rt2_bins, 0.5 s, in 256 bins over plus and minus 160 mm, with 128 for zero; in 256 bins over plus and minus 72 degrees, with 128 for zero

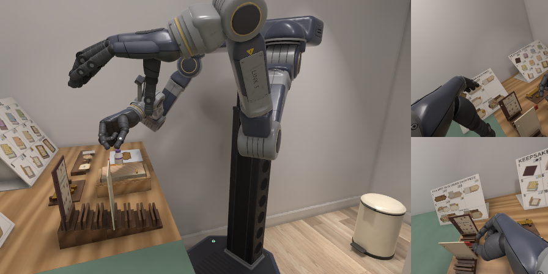R 523 -38 183, 43 69 -58, 82 -57 -6, 1, tips 15 35 124, 16 59 125, 6 43 74, -10 40 66, -22 39 60. L 599 178 338, 20 -45 -87, -73 52 -44, 96, tips 15 12 123, 21 -106 124, 4 -106 125, -13 -107 122, -28 -104 102. Base. Camera 781 568 371, -69 -67 -25, -70 71 2

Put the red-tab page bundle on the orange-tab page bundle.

0 137 142 119 127 126 126 252 128 128 128 128 128 128 128 128 128 128 128 128 128 128 128 128 128 128 128 128 128 0 128 128 128 128 128 128 128 128 128 128 128 128 128 128 128 128 128 128
